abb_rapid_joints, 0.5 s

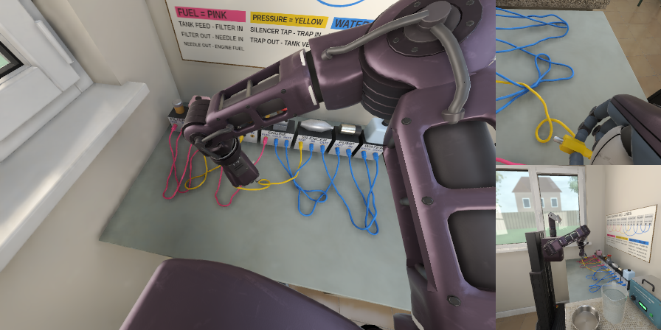R joints 115 -16 -111 102 -71 81 55, 349 129 130, 48 20 -85, -40 -82 -42, 2, tips 13 29 90, 17 49 91, 5 38 53, -9 37 47, -18 36 42. Torso joints 638. Base. Head 23 56. Camera 117 29 527, 51 22 -83, 39 -92 0
MoveAbsJ [115.2,-16.4,-110.8,101.6,-71.1,80.6,54.8], vmax, fine, tool0;
g_MoveTo 1.8;
Set_thumb [12.8,29.2,90.5];
Set_index [16.7,49.0,91.2];
Set_middle [5.2,38.3,52.6];
Set_ring [-9.0,36.6,46.5];
Set_little [-18.3,35.7,42.0];
Set_torso [637.8];
Set_base [0.0,0.0,0.0];
Set_head [22.8,56.1];

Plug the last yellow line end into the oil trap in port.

MoveAbsJ [115.2,-16.3,-110.9,101.6,-71.1,80.6,54.7], vmax, fine, tool0;
g_MoveTo 0.0;
Set_thumb [15.6,39.6,85.3];
Set_index [17.4,38.9,86.0];
Set_middle [5.2,38.3,52.7];
Set_ring [-9.2,36.7,46.4];
Set_little [-17.9,34.8,42.6];
Set_base [7.0,12.4,0.0];
